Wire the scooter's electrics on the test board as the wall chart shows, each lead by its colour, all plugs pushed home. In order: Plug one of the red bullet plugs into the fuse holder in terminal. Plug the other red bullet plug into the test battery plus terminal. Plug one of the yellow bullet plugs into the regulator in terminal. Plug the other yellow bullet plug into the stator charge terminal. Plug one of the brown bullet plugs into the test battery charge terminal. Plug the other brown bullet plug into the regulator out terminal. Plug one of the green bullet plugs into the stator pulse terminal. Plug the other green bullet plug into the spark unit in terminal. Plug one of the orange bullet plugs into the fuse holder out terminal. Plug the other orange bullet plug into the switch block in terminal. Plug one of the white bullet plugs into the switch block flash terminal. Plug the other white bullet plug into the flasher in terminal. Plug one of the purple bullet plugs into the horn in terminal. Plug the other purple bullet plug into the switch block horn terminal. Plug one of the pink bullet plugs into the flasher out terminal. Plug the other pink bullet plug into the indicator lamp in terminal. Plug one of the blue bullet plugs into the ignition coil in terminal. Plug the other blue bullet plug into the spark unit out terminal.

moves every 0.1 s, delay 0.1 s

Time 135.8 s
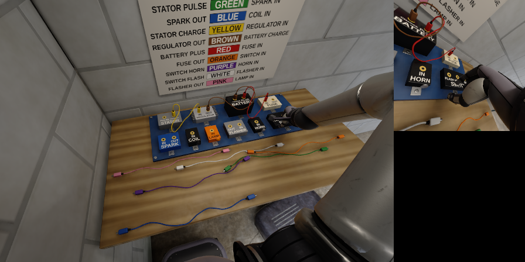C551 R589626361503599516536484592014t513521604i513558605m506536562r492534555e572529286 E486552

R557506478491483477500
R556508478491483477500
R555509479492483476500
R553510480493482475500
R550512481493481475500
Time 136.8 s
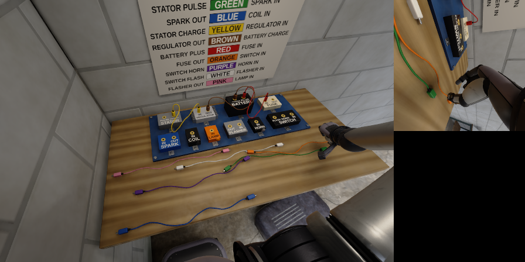C551 R631634346556582512483497599014t513521604i513558605m506536562r492534555e589540277 E486552

hold
hold
hold
hold
R499511500
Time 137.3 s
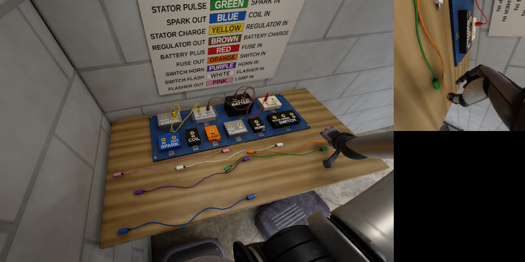C551 R635638344562577516476500597014t513521604i513558605m506536562r492534555e591543277 E486552

R499522499500501500500
R499529499
R500528499
R500524500
R499519499
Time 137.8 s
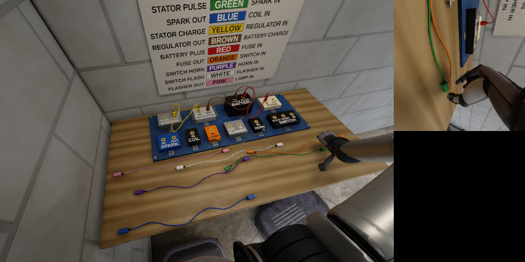C551 R635644344562577515477500597014t513521604i513558605m506536562r492534555e592549279 E486552

R499512499
hold
hold
hold
hold
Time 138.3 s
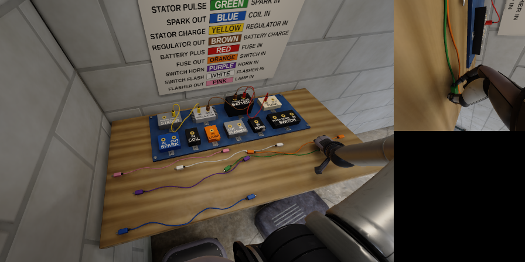C551 R635650344562577515477500597014t513521604i513558605m506536562r492534555e593553280 E486552

Rt500504500i500495500
R499499500
Rt500504500i500495500
Rt500504500i500495500
Ri501495500
Rt500503500i501494500
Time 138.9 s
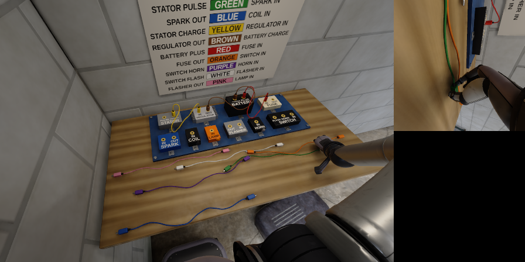C551 R635650344562577515477500597006t513526604i513552606m506536562r492534555e593553280 E486552

Rt500501500i500498500
Rt500504499i500495498
Rt501508497i502491496m500500498r500500498
Rt500507498i501493497m500500497
R499496500t501505499i501496499r500500497
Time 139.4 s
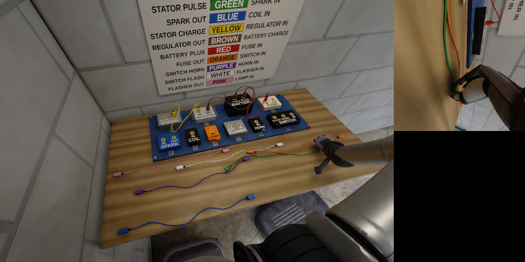C551 R635650344562577515477500597004t513527604i514549605m506536561r492534554e593553280 E486552

R499490500m500500497
R499482500r500500498
R499474500m500500498r500500498
R499474499
R499480499
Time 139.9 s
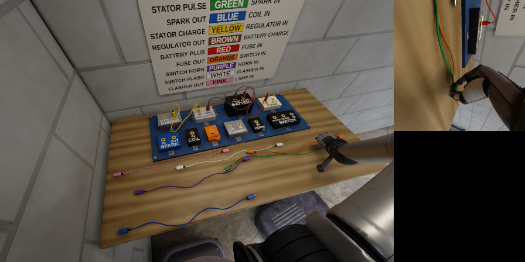C551 R635645344562577515477500597004t513527604i514550605m506537557r492534551e592550280 E486552

Ri500495498m500501499r500501499
hold
hold
hold
R488489498501503504500
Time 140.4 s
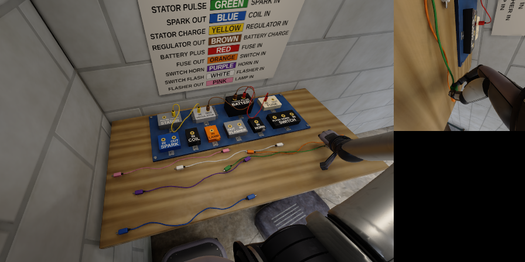C551 R635642344562577515477500597004t513527604i513549605m506537556r492535550e591546279 E486552

R475479495503507508500e484474501
R458470493505510514500e474461502
R446467492507512517500e465456504
R438468492508513519500e460457505
R434471493509514520500t500506498i501494498m500500499e459460503
